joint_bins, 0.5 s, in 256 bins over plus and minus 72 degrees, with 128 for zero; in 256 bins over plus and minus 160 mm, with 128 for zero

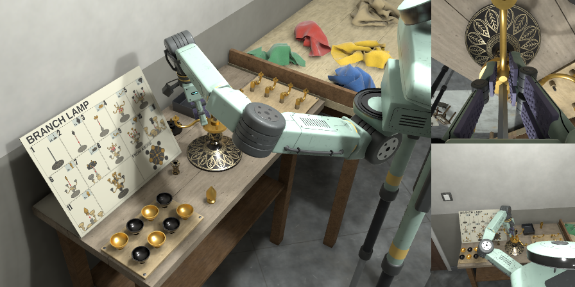R joints -44 110 86 93 56 96 -76, 695 -73 136, -22 -10 -97, 40 -92 0, 15. Torso joints 610. Base. Camera 404 1016 981, 17 -75 -64, -97 -24 2

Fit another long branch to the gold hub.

127 127 128 129 129 127 128 13 128 128 128 128
